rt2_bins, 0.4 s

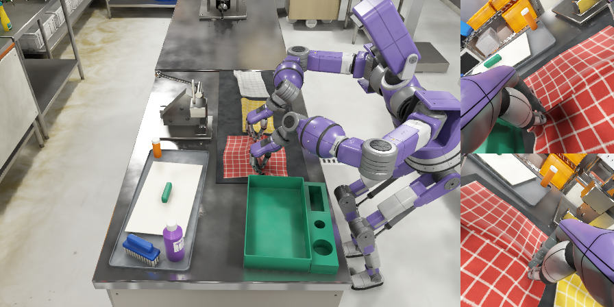R 588 -61 33, 1 0 -100, 99 -11 1, 0, tips 16 37 125, 21 51 126, 4 52 127, -13 47 122. L 607 113 33, 0 0 -100, -99 12 0, 0, tips 16 -39 125, 21 -53 126, 4 -49 126, -12 -47 122. Base. Camera 862 1147 958, -11 -77 -63, -99 14 0

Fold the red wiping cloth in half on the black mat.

0 120 129 150 129 129 128 255 128 128 128 128 128 128 128 128 128 128 128 128 121 129 151 128 128 128 255 128 128 128 128 128 128 128 128 128 128 128 128 128 128 128
